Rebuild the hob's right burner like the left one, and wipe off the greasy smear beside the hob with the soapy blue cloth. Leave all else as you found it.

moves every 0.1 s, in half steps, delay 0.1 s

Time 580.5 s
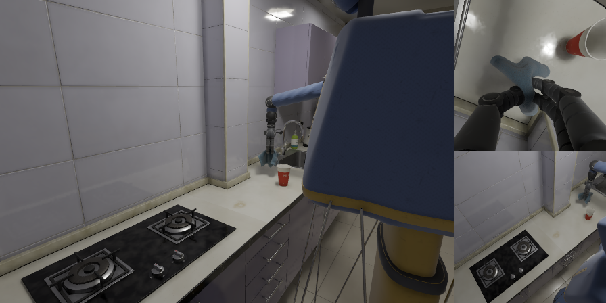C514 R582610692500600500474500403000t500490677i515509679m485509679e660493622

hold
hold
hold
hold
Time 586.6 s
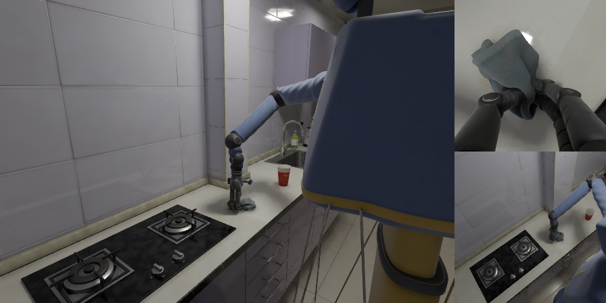C514 R515653559500600501473501404000t500490677i515509678m485509679e580509621

R525506539
R537504555
R548504568e580490519
R553506574e581488517
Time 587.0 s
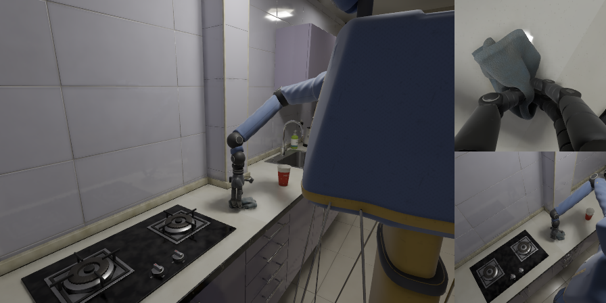C514 R518653566500600500473500404000t500490677i515509678m485509679e588508624

R551504571e578488514
R545504563
R532506549
R519504531
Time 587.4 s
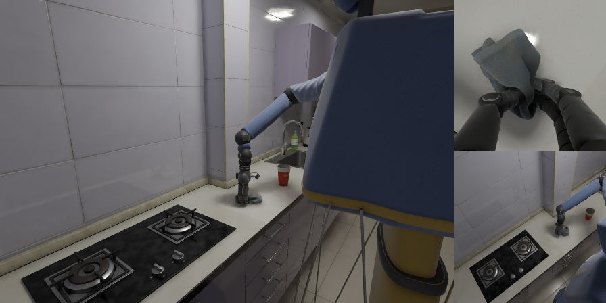C514 R527653580500600500473500404000t500491677i515509678m485509679e604505627

R502504508
R486504489
R467504467
R454504451e436510491
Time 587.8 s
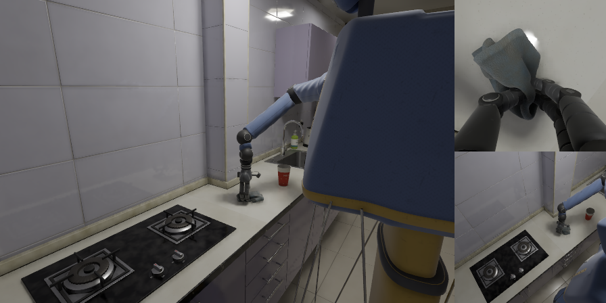C514 R528653583500600500473500404000t500490677i515509678m485509679e606505627

R444504438e421510487
R441504433e416514482
R444504434
R450504442
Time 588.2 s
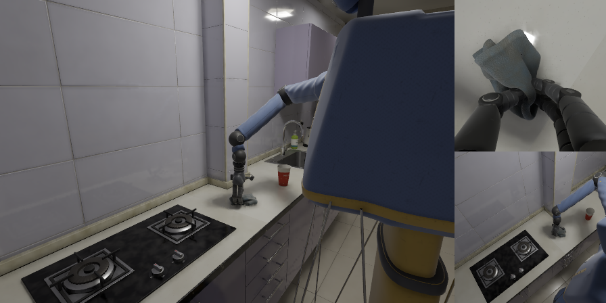C514 R517653572500600501473501404000t500490677i515509678m485509679e589506624

R461504456
R475504474
R494504496
R508504516
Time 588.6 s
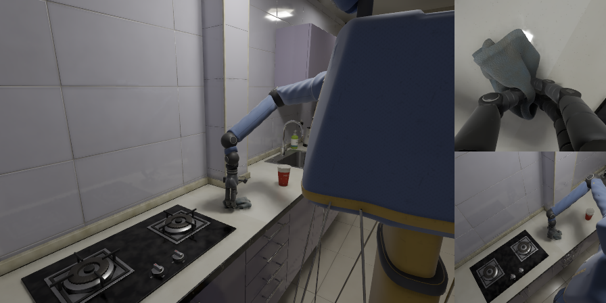C514 R508653563500600501473501404000t500490677i515509678m485509679e578508621

R525504539e541496512
R538504557e556490515
R548504568
R554504572
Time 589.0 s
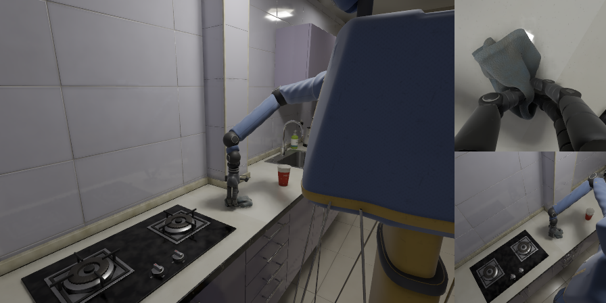C514 R512653570500600500473500404000t500491677i515509678m485509679e585507623

R553504570
R547504562e562494510
R535504545e545494507
R525504528e529496504
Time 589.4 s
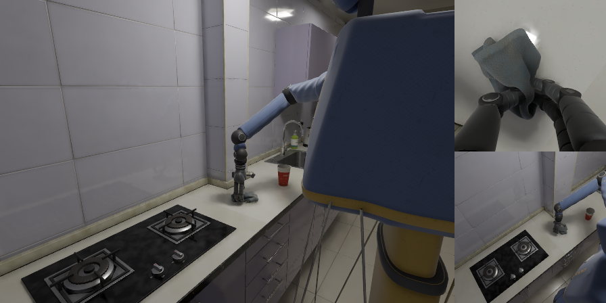C514 R521653583500600500473500404000t500491677i515509678m485509679e601505626

R516504515e519502502
hold
hold
hold
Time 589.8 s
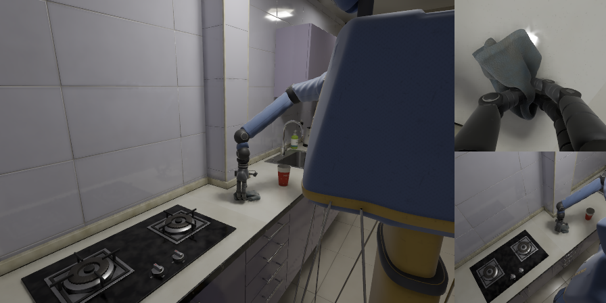C514 R525653589500600500473500404000t500491677i515509678m485509679e605504627

R508478507
R512448516
R517420525
R521406530e558456506
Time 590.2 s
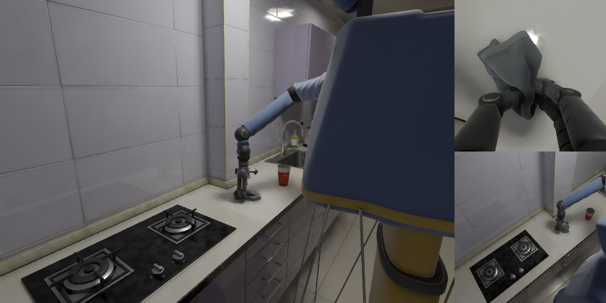C514 R526648591500600500473500404000t500490677i515509678m485509679e609502627

R524402537e562454504
R526402545
R528412555
R533420564
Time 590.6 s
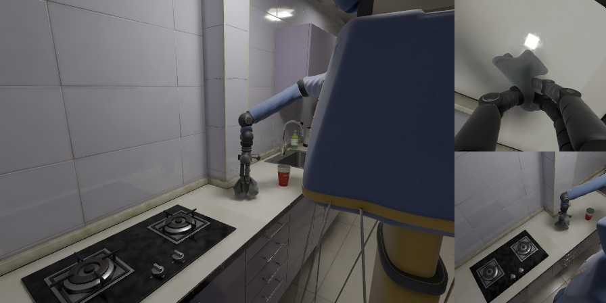C514 R531628599499600500473500404000t500490677i515509678m485509679e623493628

R538432575
R540440580
R541444582e557490490
R543446581e553490490
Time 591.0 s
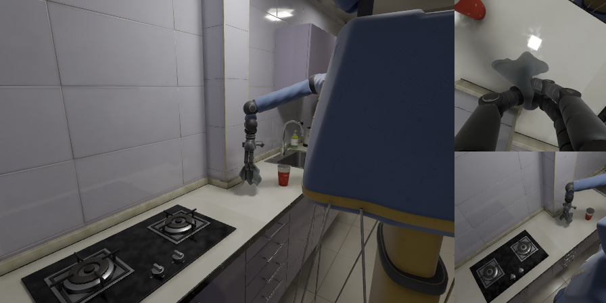C514 R538613615499600500473499404000t500490677i515509678m485509679e639490627

R543446581
R544448583
R544452583
R545460585
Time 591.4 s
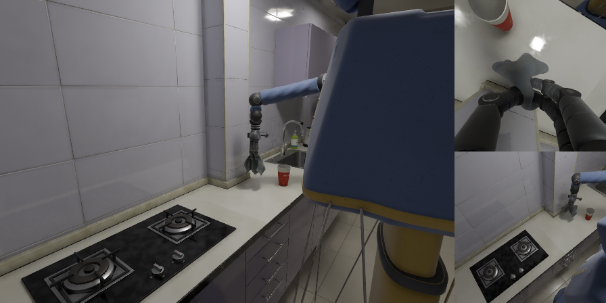C514 R548602634499600499473499404000t500490677i515509678m485509679e651489624

R550470587
R551476589
R554486590
R554492590
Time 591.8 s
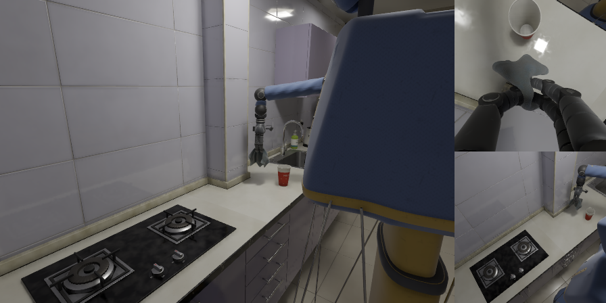C514 R558596653500600499473499404000t500490677i515509678m485509679e659490622

R556500589
R556508589
R552520586
R551528584
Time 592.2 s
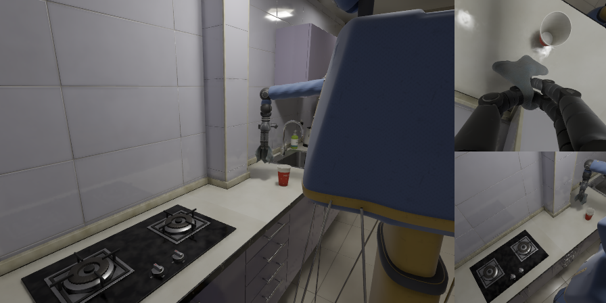C514 R570597674500600499473499404000t500490677i515509678m485509679e662491621

R550536582
R548542581
R546550578
R543558572
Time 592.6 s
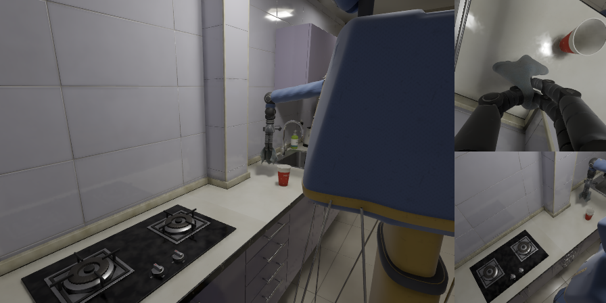C514 R581605692500600499473499404000t500490677i515509678m485509679e659493622

R535570563
R527582552
R517588536e430508516
R511588523e432512515
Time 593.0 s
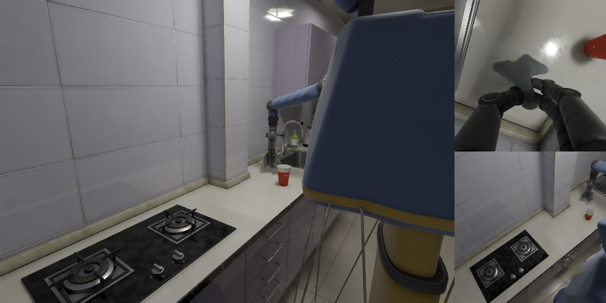C514 R589620707500600499473499404000t500490677i515509678m485509679e650496625

R503582512e441528510
R503582501
R503568496
R502554495e466544503
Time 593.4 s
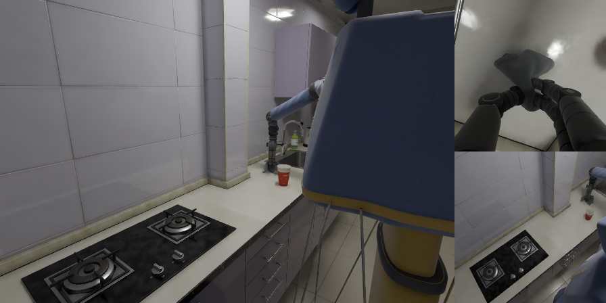C514 R590639711500600499473499404000t500490677i515509678m485509679e640499626

R499526494e477532502
R499506494e481520502
hold
R502496495500500500500
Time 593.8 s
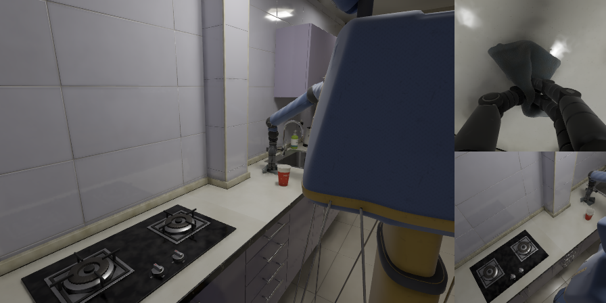C514 R590647711500600500473500404000t500490677i515509678m485509679e638504626

hold
hold
hold
R500494496t500523487i500483491m500483491
R500492496t500500496i500503497m500503497
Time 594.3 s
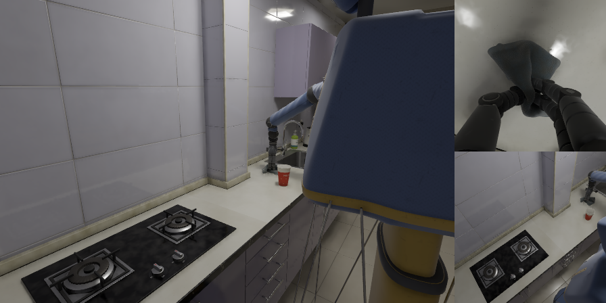C514 R590647711500600500473500404000t500490677i515509678m485509679e638504626

R501490497t500477500i500522500m500521500
R501488497t500470501i500528501m500528501
R501488497t500472501i500526501m500526501
R500486496t500487500i500513500m500514500
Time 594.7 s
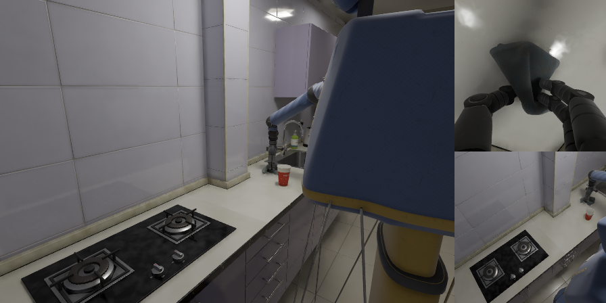C514 R590646711500600500473500404032t500472677i515527678m485526678e638504626

R500484496t500497500i500504500m500505500
R501484497
R503482496
R503478496
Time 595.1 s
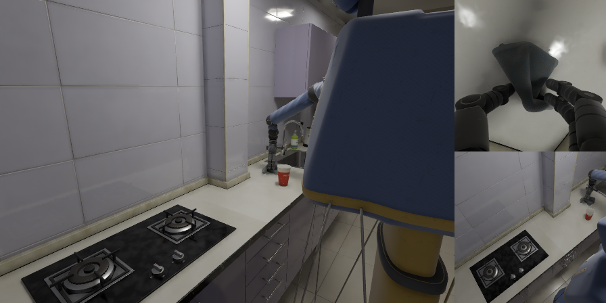C514 R590643711500600500473500404056t500460677i515539678m485539679e639503626

R503472496
R501466497
R502448495
R506432493
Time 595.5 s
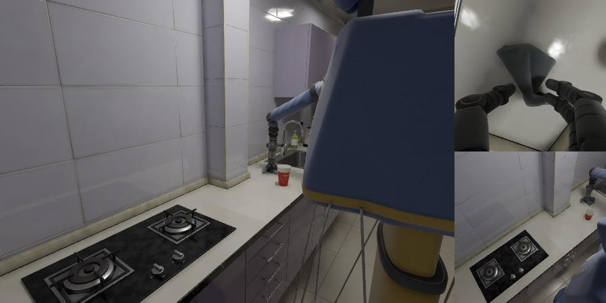C514 R590637711500600500473500404056t500460677i515539678m485539679e642501626

R520418482
R536412469
R549416459
R552424455
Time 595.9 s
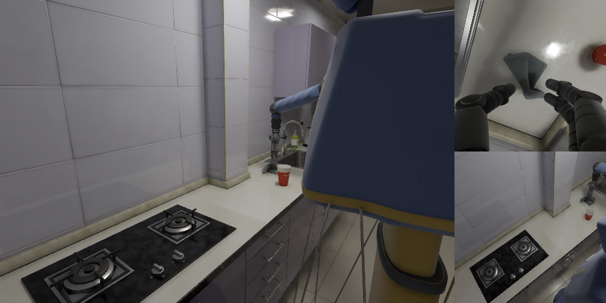C514 R595620707500600501473501404056t500460677i515539678m485539679e654496624

R546442462
R533458471
R516478483
hold
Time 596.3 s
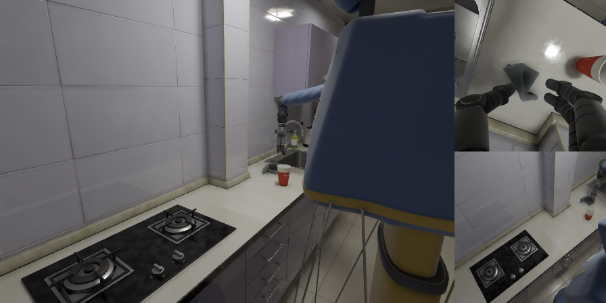C514 R604609700500600501473501404056t500460677i515539678m485539679e670495618

hold
R500496496
hold
hold
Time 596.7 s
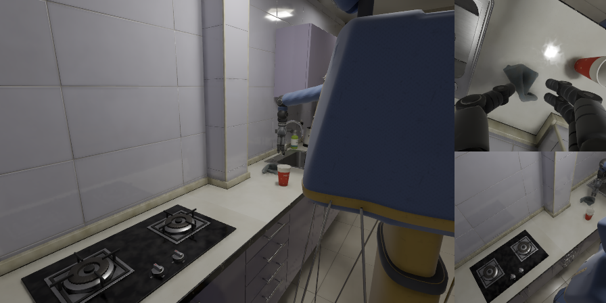C514 R604609700500600500473500404056t500460677i515539678m485539679e671495618

hold
hold
hold
hold
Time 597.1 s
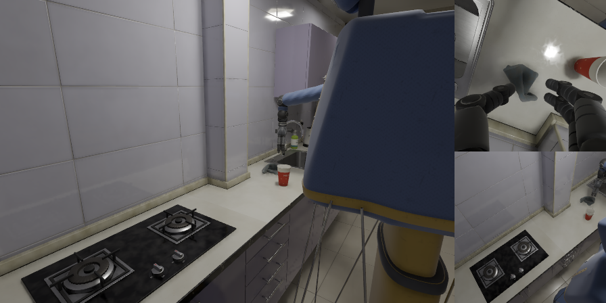C514 R604609700500600500473500404056t500460677i515539678m485539679e671495618

hold
hold
hold
hold
